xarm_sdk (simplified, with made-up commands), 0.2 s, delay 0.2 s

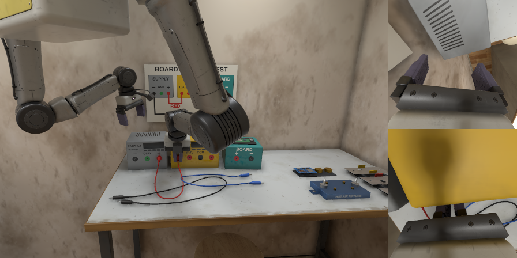R 387 -25 63, 25 20 -95, 61 -79 -1, 11. L 350 186 203, 18 4 -98, -98 -10 -18, 94. Base. Camera -263 -552 402, 79 55 -26, 57 -82 0
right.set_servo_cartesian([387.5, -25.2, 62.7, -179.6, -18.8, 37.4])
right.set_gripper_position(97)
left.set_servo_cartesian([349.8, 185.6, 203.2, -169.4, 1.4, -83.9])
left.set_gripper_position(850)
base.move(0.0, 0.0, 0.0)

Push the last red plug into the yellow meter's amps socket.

right.set_servo_cartesian([387.5, -25.3, 62.7, -179.8, -18.9, 37.5])
right.set_gripper_position(233)
left.set_servo_cartesian([351.5, 186.5, 203.8, -169.3, 1.4, -83.9])
